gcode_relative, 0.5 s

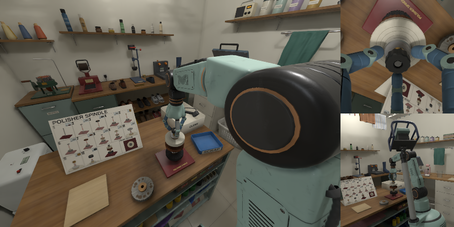R 414 -86 237, -1 0 -100, -12 99 0, 45, tips 0 -30 147, 27 16 147, -27 15 146. Base. Camera 57 163 613, 72 -44 -54, -52 -85 0

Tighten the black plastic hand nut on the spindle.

G91 G1 X0.1 Y-0.3 Z-0.3 A0.1 B0.1 C53.1 S32.2
M100 (thumb) 0.0 7.3 0.0
M100 (index) -6.8 -4.1 0.0
M100 (middle) 6.1 -3.1 0.5
